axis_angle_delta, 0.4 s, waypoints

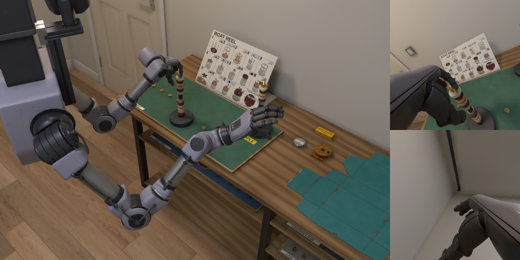R 685 -318 495, 92 -36 -18, 16 -9 98, 96, tips 15 -12 123, 26 105 124, 5 106 125, -16 106 122, -40 102 103. L 575 328 289, 20 2 -98, -74 -66 -17, 30, tips 15 -16 124, 23 -80 126, 5 -43 74, -11 -40 66, -27 -38 59. Base. Camera 94 -1194 1369, 26 71 -66, 93 -36 -1

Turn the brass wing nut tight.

right position: 0.0 0.0 0.0; index: 0.0 0.0 0.0; ring: 0.0 0.0 0.0
left position: -1.6 2.8 0.0; rotation: 0.18 0.96 -0.22 0.2; gripper: 2.9; thumb: 0.0 0.0 0.0; index: -0.1 0.5 0.0; middle: 0.0 0.0 0.0; ring: 0.0 0.0 0.0; little: 0.0 0.0 -0.1
base: 0.0 0.0 0.0
